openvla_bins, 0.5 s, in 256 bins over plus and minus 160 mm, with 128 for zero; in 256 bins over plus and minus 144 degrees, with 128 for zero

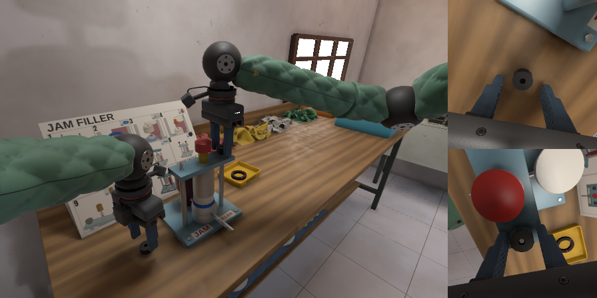R -6 -3 582, -1 91 42, -63 -33 70, 39. L -181 203 506, -1 91 42, 83 24 -50, 50. Base. Camera 443, 2 -91 -42

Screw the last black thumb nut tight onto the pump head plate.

128 128 128 129 84 108 90 128 128 128 128 128 128 115 128 128 128
